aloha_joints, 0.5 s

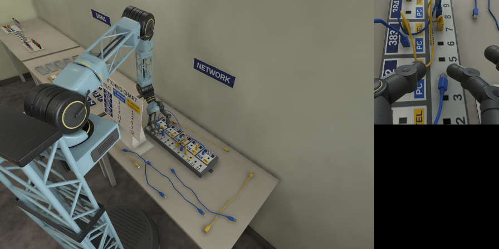R joints 0 70 11 98 -59 63 -96, 586 -84 121, -31 -68 -66, -91 41 0, 28, tips 0 -27 176, 30 73 178, 0 25 178, -30 73 178. Torso joints 772. Base. Camera -250 -558 1050, 68 26 -69, 41 -91 6
[-0.007, 1.228, 0.198, 1.718, -1.028, 1.105, -1.675, 0.18, 0.000, -0.027, 0.176, 0.030, 0.073, 0.178, 0.000, 0.025, 0.178, -0.030, 0.073, 0.178, 0.772, 0.000, 0.000, 0.000]

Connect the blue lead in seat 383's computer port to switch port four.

[0.020, 1.203, 0.209, 1.723, -1.016, 1.085, -1.685, 0.18, 0.000, -0.026, 0.176, 0.030, 0.073, 0.178, 0.000, 0.024, 0.178, -0.030, 0.073, 0.178, 0.772, 0.000, 0.000, 0.000]
